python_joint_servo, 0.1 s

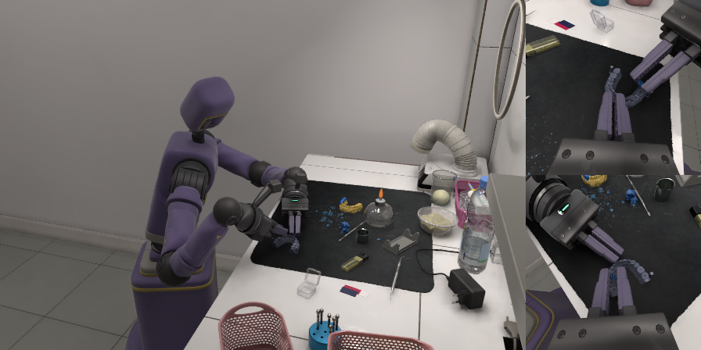R joints 2 55 65 121 103 -93 160, 337 -325 47, 69 45 -57, 55 -84 0, 9. L joints 86 -22 -57 63 80 -54 149, 375 -300 26, -10 -91 -41, -99 11 0, 4. Torso joints 78. Camera 271 -1286 643, 2 91 -42, 100 -4 -2
right.servo_j([0.030, 0.964, 1.137, 2.114, 1.792, -1.621, 2.787])
right.gripper.move(0.009)
left.servo_j([1.493, -0.378, -0.991, 1.105, 1.395, -0.940, 2.609])
left.gripper.move(0.004)
torso.move(0.078)

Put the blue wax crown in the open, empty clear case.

right.servo_j([0.035, 0.992, 1.182, 2.027, 1.769, -1.651, 2.762])
right.gripper.move(0.007)
left.servo_j([1.493, -0.379, -0.992, 1.104, 1.394, -0.940, 2.608])
left.gripper.move(0.000)
